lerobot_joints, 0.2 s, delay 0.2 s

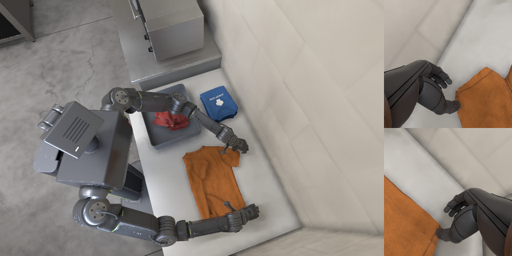R joints 42 14 -30 52 40 -46 -16, 671 -155 40, 7 3 -100, 90 43 7, 33, tips 13 17 104, 17 62 105, 3 62 105, -10 63 102, -23 64 92. L joints 45 25 -58 69 30 -51 35, 634 153 40, 0 1 -100, -99 14 0, 35, tips 12 -16 105, 17 -63 105, 3 -63 105, -10 -64 102, -23 -66 91. Torso joints 803. Base. Camera 450 -215 1208, -7 39 -92, 100 6 -5
{"right_j1.pos": 41.8, "right_j2.pos": 13.6, "right_j3.pos": -30.1, "right_j4.pos": 51.8, "right_j5.pos": 39.8, "right_j6.pos": -46.1, "right_j7.pos": -16.4, "right_grip.pos": 41, "right_thumb_x.pos": 12.5, "right_thumb_y.pos": 16.5, "right_thumb_z.pos": 104.2, "right_index_x.pos": 17.5, "right_index_y.pos": 62.4, "right_index_z.pos": 105.1, "right_middle_x.pos": 3.0, "right_middle_y.pos": 62.3, "right_middle_z.pos": 104.9, "right_ring_x.pos": -10.5, "right_ring_y.pos": 62.6, "right_ring_z.pos": 102.0, "right_little_x.pos": -22.9, "right_little_y.pos": 64.0, "right_little_z.pos": 91.8, "left_j1.pos": 45.3, "left_j2.pos": 25.4, "left_j3.pos": -57.9, "left_j4.pos": 68.6, "left_j5.pos": 29.7, "left_j6.pos": -50.9, "left_j7.pos": 34.5, "left_grip.pos": 43, "left_thumb_x.pos": 12.3, "left_thumb_y.pos": -15.6, "left_thumb_z.pos": 104.7, "left_index_x.pos": 17.5, "left_index_y.pos": -62.9, "left_index_z.pos": 105.3, "left_middle_x.pos": 3.1, "left_middle_y.pos": -63.2, "left_middle_z.pos": 105.1, "left_ring_x.pos": -10.3, "left_ring_y.pos": -64.0, "left_ring_z.pos": 101.7, "left_little_x.pos": -23.3, "left_little_y.pos": -65.6, "left_little_z.pos": 91.3, "t1.pos": 802.6, "forward.pos": 0.0, "left.pos": 0.0, "turn_left.pos": 0.0}

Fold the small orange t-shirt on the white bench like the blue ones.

{"right_j1.pos": 42.8, "right_j2.pos": 11.3, "right_j3.pos": -30.0, "right_j4.pos": 44.0, "right_j5.pos": 41.3, "right_j6.pos": -41.0, "right_j7.pos": -20.2, "right_grip.pos": 42, "right_thumb_x.pos": 12.7, "right_thumb_y.pos": 16.5, "right_thumb_z.pos": 104.2, "right_index_x.pos": 17.4, "right_index_y.pos": 62.1, "right_index_z.pos": 105.1, "right_middle_x.pos": 3.0, "right_middle_y.pos": 62.4, "right_middle_z.pos": 104.9, "right_ring_x.pos": -10.5, "right_ring_y.pos": 62.7, "right_ring_z.pos": 102.0, "right_little_x.pos": -22.9, "right_little_y.pos": 64.1, "right_little_z.pos": 91.8, "left_j1.pos": 44.4, "left_j2.pos": 23.3, "left_j3.pos": -58.4, "left_j4.pos": 62.6, "left_j5.pos": 29.6, "left_j6.pos": -46.0, "left_j7.pos": 32.7, "left_grip.pos": 44, "left_thumb_x.pos": 12.4, "left_thumb_y.pos": -15.4, "left_thumb_z.pos": 104.7, "left_index_x.pos": 17.4, "left_index_y.pos": -63.3, "left_index_z.pos": 105.9, "left_middle_x.pos": 3.1, "left_middle_y.pos": -62.9, "left_middle_z.pos": 105.8, "left_ring_x.pos": -10.3, "left_ring_y.pos": -64.1, "left_ring_z.pos": 101.7, "left_little_x.pos": -23.3, "left_little_y.pos": -65.8, "left_little_z.pos": 91.3, "t1.pos": 802.6, "forward.pos": 0.0, "left.pos": -0.1, "turn_left.pos": 0.0}
